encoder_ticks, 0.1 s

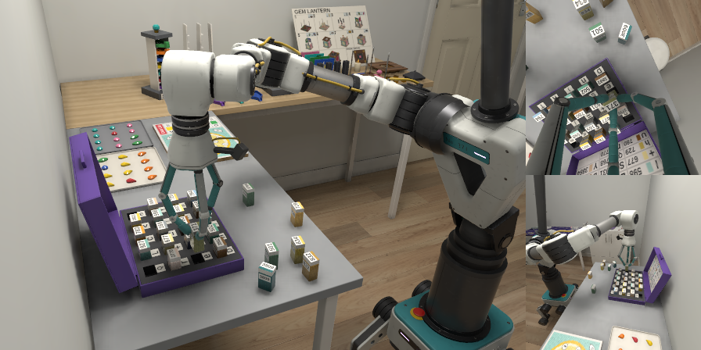R joints 130 26 -90 84 105 -100 33, 737 -99 101, 0 -1 -100, 90 43 0, 18, tips 0 -17 199, 13 7 199, -13 8 199. Torso joints 108. Base. Camera 947 534 594, -42 -76 -49, -88 47 3
3524,2345,1023,2999,3246,910,2426,18,0,-17,199,13,7,199,-13,8,199,108,0,0,2048

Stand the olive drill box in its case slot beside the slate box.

3504,2353,1013,3021,3231,933,2440,3,0,-7,196,3,0,195,-1,-2,194,108,0,0,2048
